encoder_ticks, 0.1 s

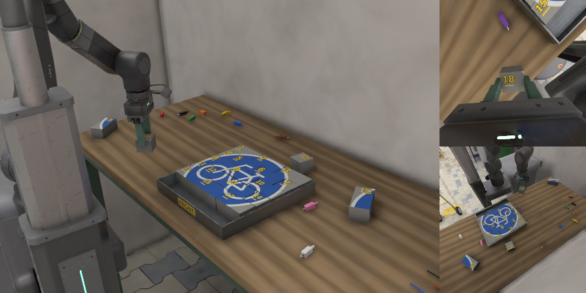R joints 60 21 110 1 49 71, 180 -332 960, 1 0 -100, -76 65 0, 48. Torso joints 456. Camera -1097 134 1555, 79 -44 -43, -52 -85 -7
2726,2283,3298,2055,2609,2852,48,456

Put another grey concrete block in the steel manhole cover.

2820,2266,3323,2047,2606,2592,38,456
